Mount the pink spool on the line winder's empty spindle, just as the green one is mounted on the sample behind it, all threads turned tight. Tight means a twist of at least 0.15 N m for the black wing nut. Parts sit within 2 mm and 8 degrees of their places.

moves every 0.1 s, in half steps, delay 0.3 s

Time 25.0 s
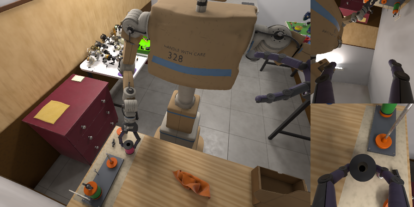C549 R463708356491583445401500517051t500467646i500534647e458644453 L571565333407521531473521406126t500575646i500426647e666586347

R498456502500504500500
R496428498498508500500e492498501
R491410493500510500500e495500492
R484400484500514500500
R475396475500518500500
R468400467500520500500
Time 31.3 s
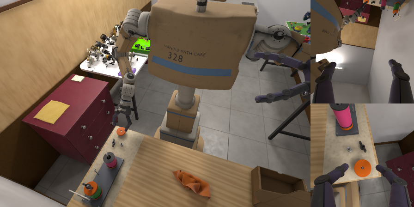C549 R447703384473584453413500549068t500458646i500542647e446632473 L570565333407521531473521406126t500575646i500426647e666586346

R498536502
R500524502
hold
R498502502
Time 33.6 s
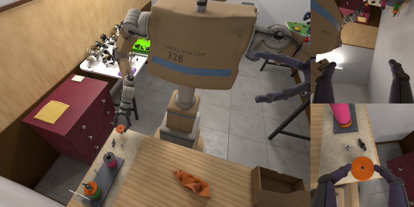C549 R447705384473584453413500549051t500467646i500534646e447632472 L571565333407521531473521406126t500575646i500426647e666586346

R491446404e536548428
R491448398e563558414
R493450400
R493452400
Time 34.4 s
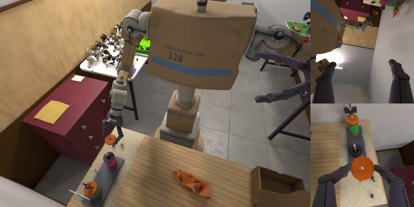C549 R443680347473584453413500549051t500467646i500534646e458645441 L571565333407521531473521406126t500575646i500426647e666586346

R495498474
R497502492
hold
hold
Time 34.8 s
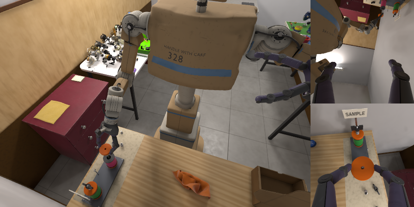C549 R441676335473584453413500549051t500467646i500534646e458644428 L571565332407521531473521406126t500575646i500426647e666586347

hold
R496504502
R494510503
R496512504
R498510504
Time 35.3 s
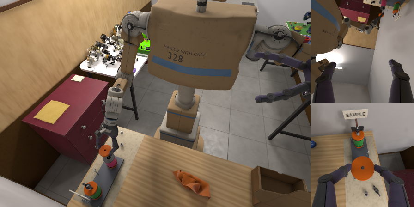C549 R441676334473584453413500549051t500467646i500534646e458644428 L571565333407521531473521406126t500575646i500426647e666586347

R498510502
R498512502
R500526502
R500542504
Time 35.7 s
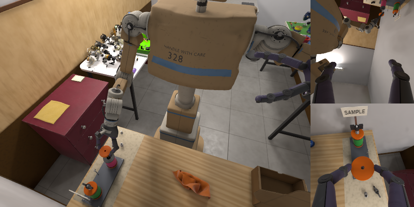C549 R441679334473584453413500549051t500467646i500534646e457644429 L571565333407521531473521406126t500575646i500426647e666586347

R498552502
R498554502e484494502
R498544502e486494500
R498528504
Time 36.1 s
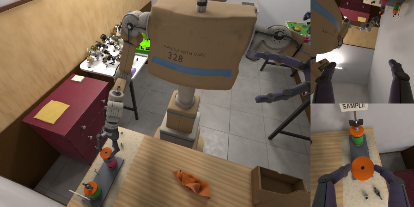C549 R441686334473584453413500549051t500467646i500534646e455643430 L571565333407521531473521406126t500575646i500426647e666586347

R498510504
hold
R500498502
hold
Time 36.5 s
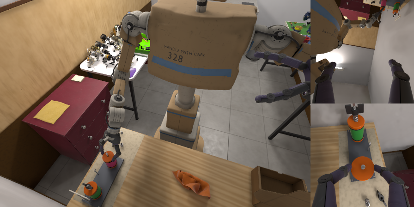C549 R441694334473584453413500549051t500467646i500534646e453642430 L571565333407521531473521406126t500575646i500426647e666586347

Rt500522494i500468490
Rt500507498i500488498
Rt500499500i500501500
Rt500497500i500503500
Rt500496500i500505500
Rt500495500i500504500
Ri500502500
hold
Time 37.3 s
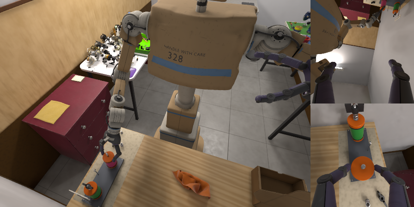C549 R441695334473584453413500549057t500464646i500537646e453642430 L571565333407521531473521406126t500575646i500426647e666586347

R500496504
R503482510
R506468521t500506500i500494500
R515468547t500512500i500488500
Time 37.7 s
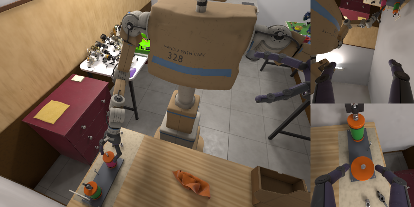C549 R441695334473584453413500549063t500460646i500540646e453642430 L571565333407521531473521406126t500575646i500426647e666586347

R524484568t500512500i500488500
R525516580t500512500i500488500
R521548578498500502500t500502500i500496500e452478558
R519562576t500510497i500484495e451474548
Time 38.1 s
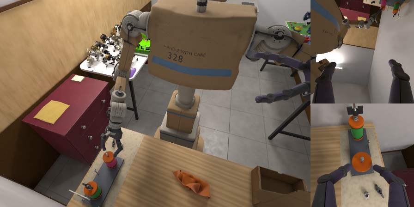C549 R443690341473584452413500549048t500468646i500532647e453643435 L571565333407521531473521406126t500575646i500426647e666586347

R516560571t500502500i500497500e468480538
R514546555t500510497i500487496
R510532539t500500501i500502502
R506514519t500507498i500489497
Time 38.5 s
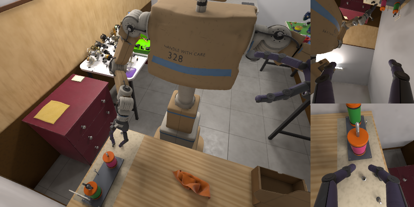C549 R448700357472583452413500549022t500479644i500518644e444639449 L570565333407521531473521406126t500575646i500426647e666586347

R503504510t500497502i500505502
Ri500505502
hold
R500500500t500498501
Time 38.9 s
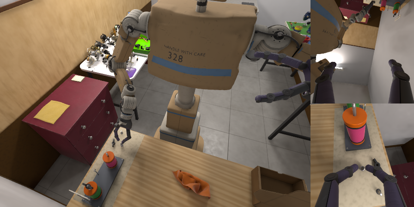C549 R450705362472583452413500549013t500484644i500513644e444638452 L571565333407521531473521406126t500575646i500426647e666586346

R500512502
R498528502
R498540504
R498544504
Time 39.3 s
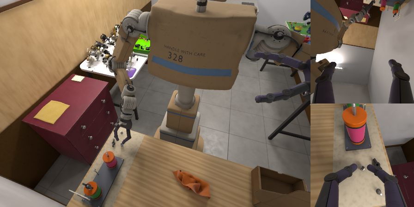C549 R450705362472583452413500549024t500479646i500520646e444638452 L571565333407521531473521406126t500575646i500426647e666586346

R500538504
R500524502
R500510502
hold
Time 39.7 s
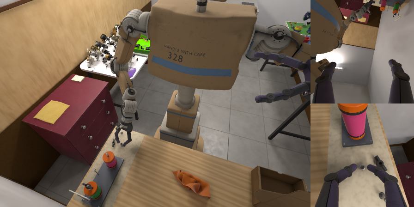C549 R450715363472583452413500549024t500479646i500520646e448640450 L571565333407521531473521406126t500575646i500426647e666586346

hold
R498498502t500506500i500495500
hold
Rt500506500i500495500
Rt500506500i500495500
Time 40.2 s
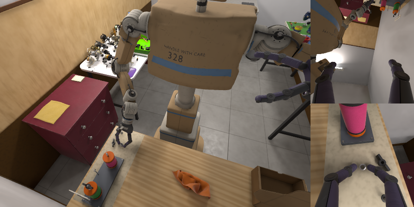C549 R450716363473583452413500549024t500479646i500520646e448641450 L571565333407521531473521406126t500575646i500426647e666586347

Rt500502499i500497499
Rt500506497i500491496
Rt500509495i500485493
Rt500511495i500484493
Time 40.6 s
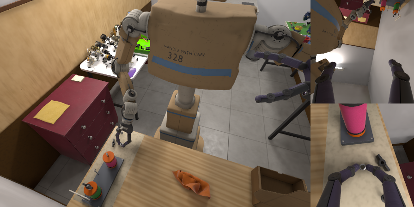C549 R450716363472583452413500549014t500485647i500516647e448641450 L571565333407521531473521406126t500575646i500426647e666586347

hold
hold
R500478502e486494500
R498454496
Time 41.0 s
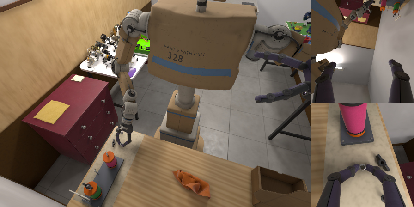C549 R450716363472583452413500549012t500486645i500514646e448641450 L571565333407521531473521406126t500575646i500426647e666586346

R494426483
R488410467
R484404451
R481402438
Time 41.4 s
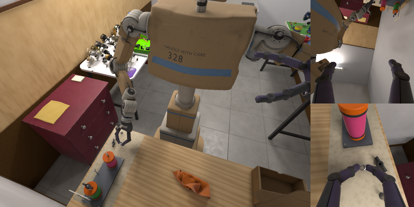C549 R449708361473583452413500549012t500486645i500514646e445639450 L571565333407521531473521406126t500575646i500426647e666586346

R480406430
R480416428
R478428428
R481442436
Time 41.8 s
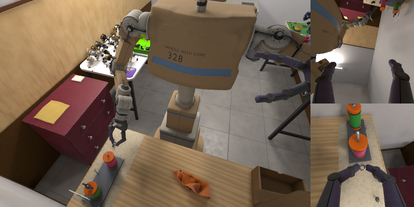C549 R446689349473583452413500549012t500486645i500514646e449642444 L570565333407521531473521406126t500575646i500426647e666586346

R485468455498500500500
R489490475
R493500491
R498498498
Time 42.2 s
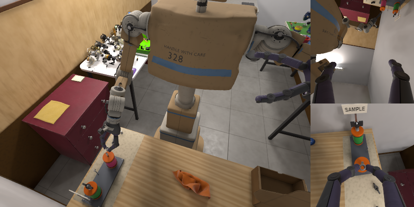C549 R442678336473583452413500549012t500486645i500514646e457644430 L571565332407521531473521406126t500575646i500426647e666586346

hold
hold
R496504504
R494510505
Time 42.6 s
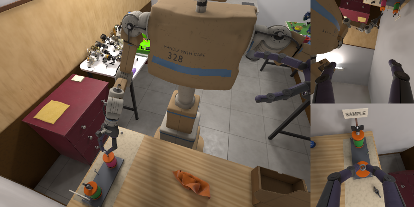C549 R441678334473583452413500549012t500486645i500514646e457644429 L571565333407521531473521406126t500575646i500426647e666586347

R496510504e490496501
R498508504
R498508502
R500512502 L498498504
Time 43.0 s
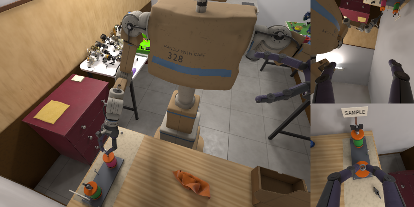C549 R441679334473583452413500549012t500486645i500514646e456644430 L571565333407521531473521406126t500575646i500426647e666586347

R500520502
R498526502
R498530504
R498528504
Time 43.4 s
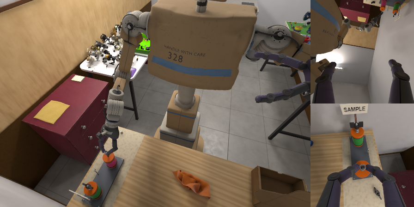C549 R441683334472583452413500549012t500486645i500514646e454643430 L571565333407521531473521406126t500575646i500426647e666586347

R500522504
R500514502
R500508502
R498500502
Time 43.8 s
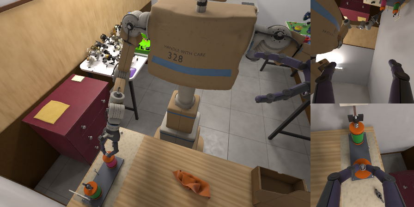C549 R441689335472583452413500549012t500486645i500514646e453643431 L571565333407521531473521406126t500575646i500426647e666586347

hold
hold
Rt500507497i500488495
Rt500502499i500496499
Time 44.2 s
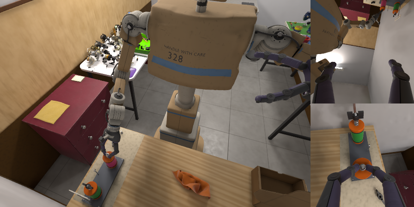C549 R441690335473583451413500549012t500486645i500515646e453643431 L571565333407521531473521406126t500575646i500426647e666586347

Rt500499500i500501500
Rt500497500i500503500
Rt500496500i500504500
hold
Rt500498500
Rt500498500
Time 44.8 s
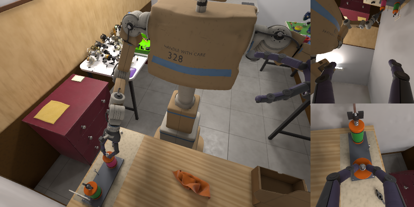C549 R441690335473583451413500549018t500483646i500517646e453643431 L571565333407521531473521406126t500575646i500426647e666586347

R500496504t500496500i500504500
R502484514t500496500
R503474530500498500500
R498488557500488500500
R491510582500478500500e525510582
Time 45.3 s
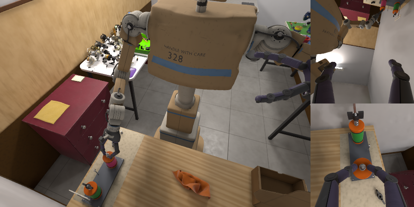C549 R441690335473583451413500549024t500479646i500520646e453643431 L571565333407521531473521406126t500575646i500426647e666586347

R482536593500472500500e520504590
R480554591500470500500e503492584
R481566581500472500500
R484566570500474500500
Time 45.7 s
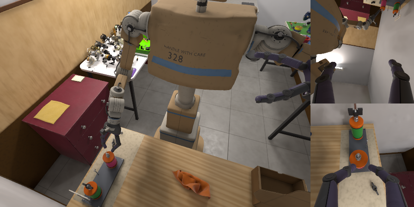C549 R441689347478583449408500540030t500477646i500523646e457644447 L571565333407521531473521406126t500575646i500426647e666586347

R488552552500480498500
R492536535500486498500
R496518519500492500500
hold
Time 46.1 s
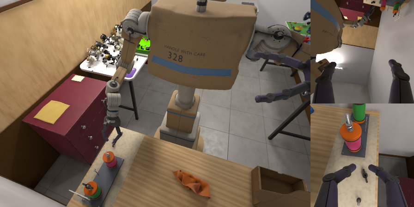C549 R438702363488583446402499521030t500477646i500523646e454641460 L570565333407521531473521406126t500575646i500426647e666586346

hold
hold
R498512502
R498530502
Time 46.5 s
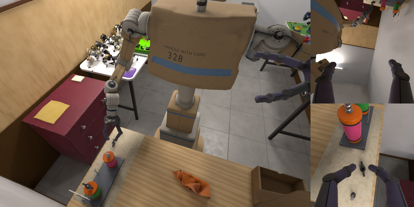C549 R437706366491583445401500516030t500477646i500523646e454640461 L570565333407521531473521406126t500575646i500426647e666586346

R498542504
R498544504
R498534502
R500524502
R500510502
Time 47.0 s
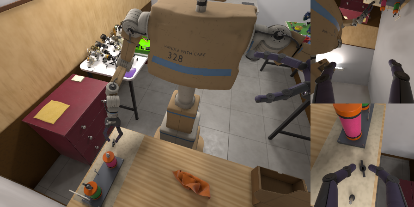C549 R437713366491583445401500516030t500477646i500523646e455641460 L570565333407521531473521406126t500575646i500426647e666586346

hold
R498498502
Rt500504500i500495500
hold
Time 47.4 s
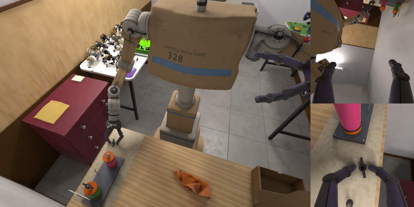C549 R437717366491583445401500516030t500477646i500523646e456642458 L570565333407521531473521406126t500575646i500426647e666586346

Rt500504500i500495500
Rt500504500i500495500
Rt500504500i500495500
Rt500504500i500495500
Rt500503499i500494498
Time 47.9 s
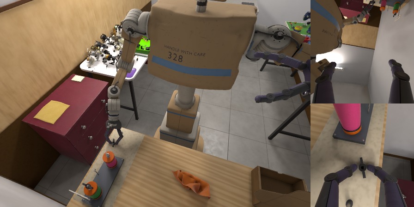C549 R437717366491583445401500516021t500481646i500519646e456642458 L570565333407521531473521406126t500575646i500426647e666586346

Rt500511495i500482492
Rt500519491i500472485
Rt500520490i500471484
Ri500470484
Rt500520491
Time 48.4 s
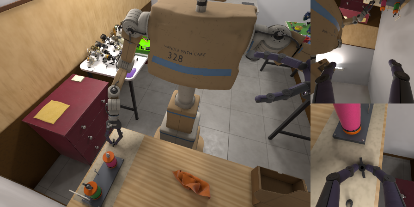C549 R436717366491583445401500516015t500484646i500515646e456642458 L570565333407521531473521406126t500575646i500426647e666586346

hold
hold
R500480500
R500458498500502500500
R503434490500504500500
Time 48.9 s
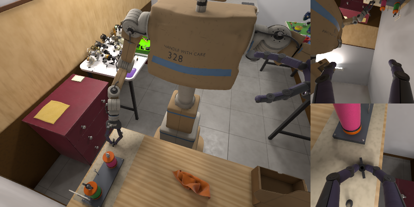C549 R436717366491583445401500516013t500485645i500515646e456642458 L570565333407521531473521406126t500575646i500426647e666586346

R506418477500506500500e487498493
R506410465500508500500
R507408455500508500500
R508410449500510498500
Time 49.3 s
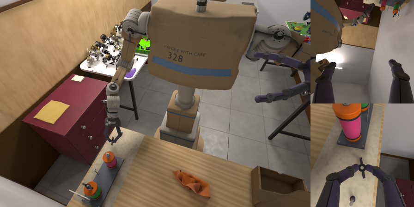C549 R437707364490583445402500518013t500485645i500515646e455641460 L570565333407521531473521406126t500575646i500426647e666586346

R509412441500510498500
R510422430500512500500
R513436422500512500500
R514456424502510500500
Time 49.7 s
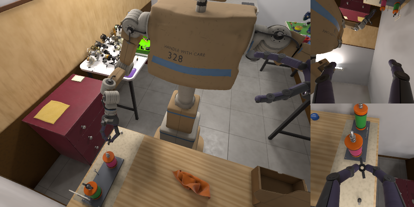C549 R439687353486583446403500526013t500485645i500515646e455644448 L570565333407521531473521406126t500575646i500426647e666586346

R513472432500506500500
R507492457500504500500
R504506479
hold
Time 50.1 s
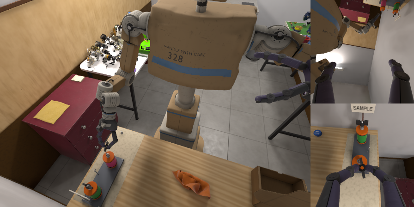C549 R441678337482583447405500532013t500485645i500515646e457644429 L571565332407521531473521406126t500575646i500426647e666586346

hold
hold
R498498502
hold
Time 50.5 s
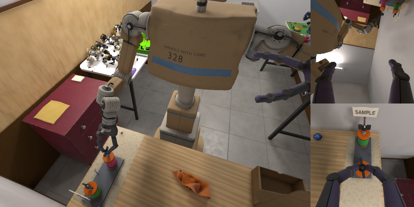C549 R442679334481583448406500533013t500485645i500515646e455643428 L570565333407521531473521406126t500575646i500426647e666586347

R494502503e488494499
R492504503e484494502
hold
hold
hold
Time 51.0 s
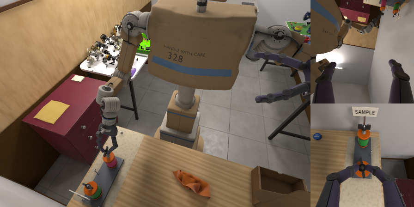C549 R441679334481583448406500533013t500485645i500515646e453642428 L571565333407521531473521406126t500575646i500426647e666586347

hold
R498500504
R498502504
R500504504
R500506502
R498508502
